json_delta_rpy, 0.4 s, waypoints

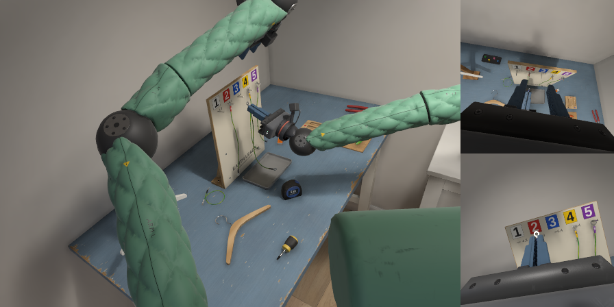R 894 -144 344, 84 44 31, 48 -87 -6, 4. L 888 -146 543, 61 23 -76, 43 -90 7, 40. Base. Camera -14 202 891, 78 -21 -60, -35 -93 -13

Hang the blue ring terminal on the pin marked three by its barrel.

{"right": {"position": {"x": 52.7, "y": -37.2, "z": -12.5}, "rotation": {"roll": -1.2, "pitch": -4.2, "yaw": 4.0}, "grip": 0.00}, "left": {"position": {"x": 0.1, "y": -0.4, "z": -0.4}, "rotation": {"roll": 0.3, "pitch": -0.4, "yaw": -0.3}}}
